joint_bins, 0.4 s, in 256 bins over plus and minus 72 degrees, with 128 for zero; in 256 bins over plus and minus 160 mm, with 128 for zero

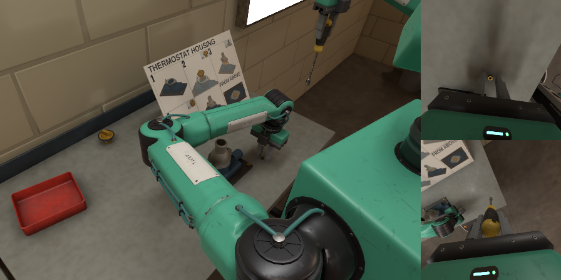R joints 118 62 -91 97 107 -111 -141, 539 -396 363, 0 0 -100, -1 -100 0, 33. L joints 77 -2 -93 91 -103 87 19, 459 -158 19, 1 0 -100, -97 -26 -1, 22. Torso joints 598. Base. Camera -11 444 738, 58 -46 -67, -57 -82 6

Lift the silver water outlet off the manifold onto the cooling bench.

128 128 128 128 128 128 128 54 137 131 137 135 138 137 130 158 128 128 128 128
